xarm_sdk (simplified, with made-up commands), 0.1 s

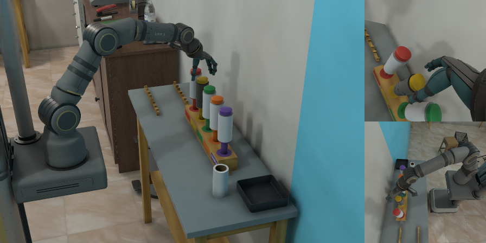R 593 229 241, 0 0 -100, 92 39 0, 80, tips 12 -7 104, 18 86 105, 3 86 105. Base. Camera 87 -1337 979, 23 84 -50, 96 -27 -1
arm.set_servo_cartesian([592.7, 229.4, 240.8, -179.9, 0.0, 113.2])
arm.set_gripper_position(841)
arm.move_thumb(12.4, -6.8, 104.2)
arm.move_index(17.9, 85.5, 105.0)
arm.move_middle(3.4, 85.6, 105.3)
base.move(0.0, 0.0, 0.0)

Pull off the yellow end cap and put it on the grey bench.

arm.set_servo_cartesian([592.7, 229.1, 227.4, -179.9, 0.0, 113.2])
arm.set_gripper_position(838)
arm.move_thumb(12.6, -6.5, 104.2)
arm.move_index(17.8, 85.6, 105.0)
arm.move_middle(3.4, 85.8, 104.8)
base.move(0.0, 0.1, 0.0)
